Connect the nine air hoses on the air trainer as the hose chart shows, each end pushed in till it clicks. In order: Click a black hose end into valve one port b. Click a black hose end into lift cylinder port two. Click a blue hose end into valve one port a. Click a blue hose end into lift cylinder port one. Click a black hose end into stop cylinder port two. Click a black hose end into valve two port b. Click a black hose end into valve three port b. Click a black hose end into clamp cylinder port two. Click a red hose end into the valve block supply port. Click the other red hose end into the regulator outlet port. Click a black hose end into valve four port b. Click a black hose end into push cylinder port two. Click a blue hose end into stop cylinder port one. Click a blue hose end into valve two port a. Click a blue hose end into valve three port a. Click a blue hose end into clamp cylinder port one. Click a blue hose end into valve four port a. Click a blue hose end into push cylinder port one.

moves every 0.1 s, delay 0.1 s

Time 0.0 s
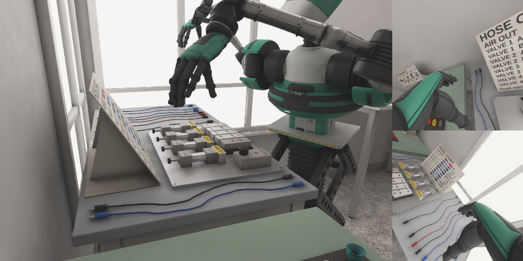C518 R496500591500600499427499432096t515488623i521606624m504606625r487607622l472604602e563514597 L502525396500600501573500569096t515512623i521394624m504394625r487393622l472396602e596505384

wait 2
L500501500
Re503499502 Le502497501
Re505497503 Le503493501
Re506496503 Le504490501
Re506497503 L501503500e504493501
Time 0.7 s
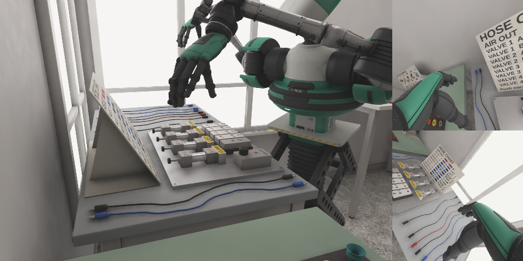C518 R496500591500600499427499432096t515488623i521606624m504606625r487607622l472604602e565513598 L501525396500600500573500569096t515512623i521394624m504394625r487393622l472396602e597503385

Re507495504 Le505490502
Re509493504 Le505488503
Re509493503 Le505488502
Re508494502 Le504489502
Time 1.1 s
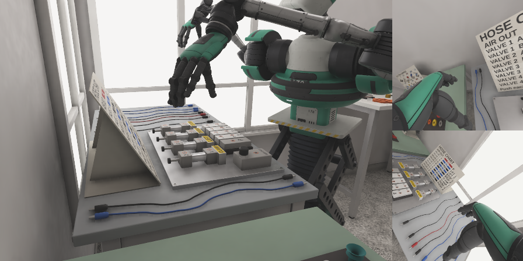C518 R496500591500600499427499432096t515488623i521606624m504606625r487607622l472604602e568510600 L502525396500600501573500569096t515512623i521394624m504394625r487393622l472396602e599498386

Re507495502 Le504490502
Re508493502 Le504488503
Re509491502 Le505487503
Re510491501 Le504486503
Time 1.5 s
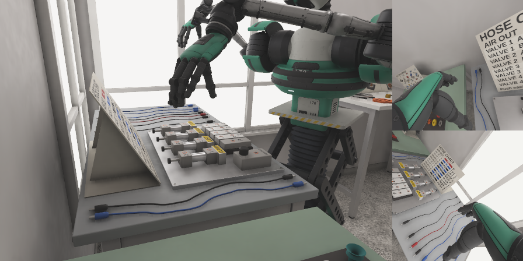C518 R496500591500600499427499432096t515488623i521606624m504606625r487607622l472604602e571507600 L501525396500600501573500569096t515512623i521394624m504394625r487393622l472396602e600493387

Re509492501 Le504487503
R501499500e508492500 Le504487503
Re506493500 Le504486503
Re502498499 L501500500e503489502
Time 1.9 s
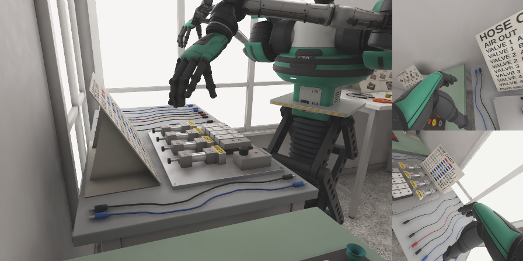C518 R496500591500600499427499432096t515488623i521606624m504606625r487607622l472604602e574504601 L502526396500600501573500569096t515512623i521394624m504394625r487393622l472396602e602487388

Re499501498 Le502492501
R500499500
Re498501499 Le501495501
L500499500
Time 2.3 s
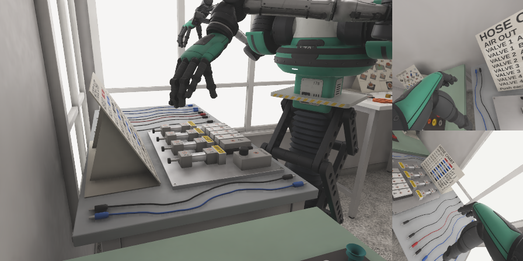C518 R496500591500600499427499432096t515488623i521606624m504606625r487607622l472604602e574504600 L502526396500600501573500569096t515512623i521394624m504394625r487393622l472396602e602485389

hold
hold
L500499500
hold
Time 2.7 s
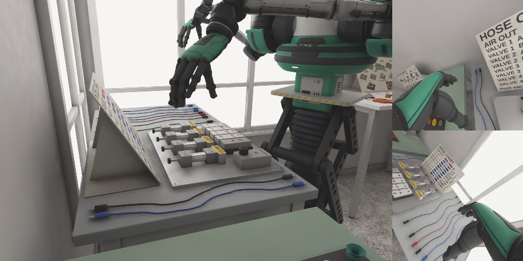C518 R496500591500600499427499432096t515488623i521606624m504606625r487607622l472604602e574504600 L502525396500600501573500569096t515512623i521394624m504394625r487393622l472396602e602484389

hold
B499498502
B496494507
B491489513
B487483519
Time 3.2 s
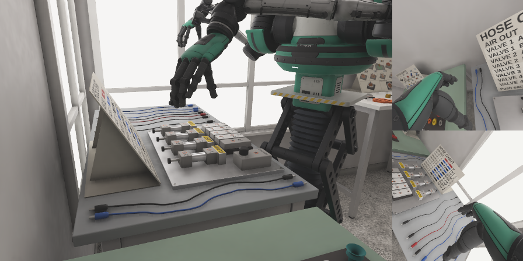C518 R495499590500600499428499431096t515488623i521606624m504606625r487607622l472604602e571504602 L503526396500600501572500570096t515512623i521394624m504394625r487393622l472396602e604484392

B484478526
B481473531
B478469535
B476466538
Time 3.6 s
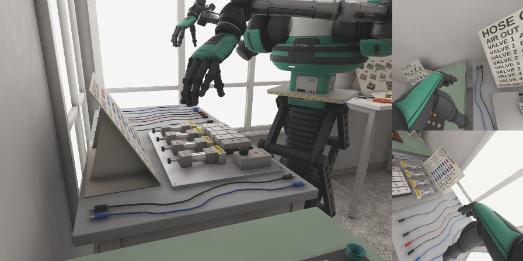C518 R486500594500600499433499425096t515488623i521606624m504606625r487607622l472604602e560504612 L509525401499600501566500575096t515512623i521394624m504394625r487393622l472396602e610484405

B475464541
B475463542
B475464542
B476466540
